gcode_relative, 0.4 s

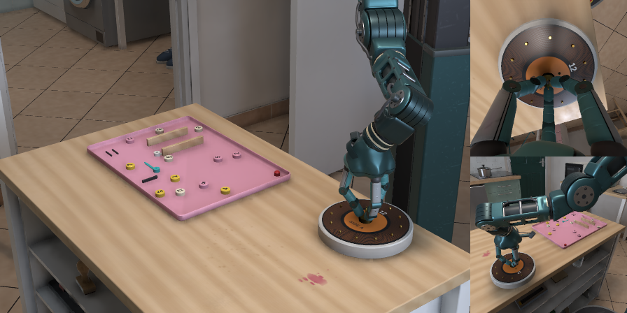R 200 459 55, -1 1 -100, -86 51 1, 9, tips 0 -14 152, 11 6 152, -10 6 152. Base. Camera 684 1746 860, -15 -88 -45, -98 18 -2

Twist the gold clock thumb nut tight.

G91 G1 X0.0 Y-0.4 Z6.9 A0.3 B0.1 C41.7 S12.0
M100 (index) -0.7 -0.7 -0.7
M100 (middle) -1.2 1.0 0.8
